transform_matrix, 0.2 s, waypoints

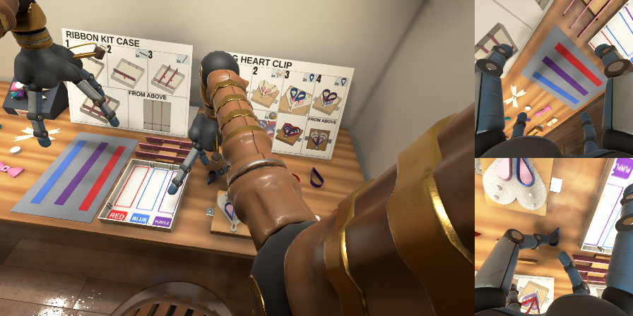R 481 -40 56, -6 3 -100, 49 87 -1, 37, tips 0 -30 178, 144 0 160, 0 27 178, -144 0 159. L 479 341 159, 0 0 -100, 0 -100 0, 195, tips 0 110 179, 110 0 179, 0 -110 179, -110 0 179. Camera 67 -150 569, 67 7 -74, 19 -98 8
right matrix: -0.868 0.492 -0.064 0.481 0.491 0.870 0.030 -0.040 0.071 -0.005 -0.997 0.056; gripper: 0.037; thumb: 0.000 -0.030 0.178; index: 0.144 0.000 0.160; middle: 0.000 0.027 0.178; ring: -0.144 0.000 0.159
left matrix: 1.000 0.000 -0.002 0.479 0.000 -1.000 0.000 0.341 -0.002 0.000 -1.000 0.159; gripper: 0.195; thumb: 0.000 0.110 0.179; index: 0.110 0.000 0.179; middle: 0.000 -0.110 0.179; ring: -0.110 0.000 0.179

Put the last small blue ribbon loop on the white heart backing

right matrix: -0.866 0.493 -0.086 0.482 0.490 0.870 0.052 -0.042 0.101 0.003 -0.995 0.049; gripper: 0.034; thumb: 0.000 -0.029 0.178; index: 0.142 0.000 0.162; middle: 0.000 0.025 0.177; ring: -0.141 0.000 0.161
left matrix: 1.000 0.000 -0.001 0.479 0.000 -1.000 0.001 0.341 -0.001 -0.001 -1.000 0.159
